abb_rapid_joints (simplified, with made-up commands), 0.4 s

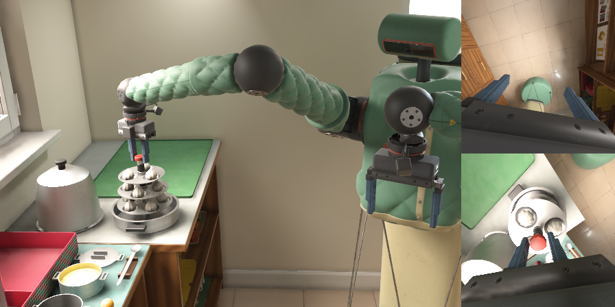R joints 118 -3 99 112 -114 -74 -103, 487 -728 215, 0 1 -100, 1 100 1, 38. L joints 112 42 -91 110 110 -98 69, 685 133 322, 0 0 -100, 0 -100 0, 110. Torso joints 527. Base. Camera 1647 388 830, -77 -52 -36, -54 84 -5
T_ROB_R: MoveAbsJ [118.4,-3.2,98.7,111.6,-114.1,-74.5,-102.5], v10, fine, tool0;
T_ROB_R: g_MoveTo 37.8;
T_ROB_L: MoveAbsJ [112.3,42.5,-90.8,110.0,110.0,-97.5,68.8], v10, fine, tool0;
T_ROB_L: g_MoveTo 110.0;
Set_torso [527.4];
Set_base [0.0,0.0,0.0];

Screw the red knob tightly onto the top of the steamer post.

T_ROB_R: MoveAbsJ [123.3,-2.2,102.8,111.5,-118.4,-69.6,-138.1], v50, fine, tool0;
T_ROB_L: MoveAbsJ [112.2,42.5,-90.8,110.0,109.9,-97.4,68.8], v10, fine, tool0;
Set_torso [529.0];
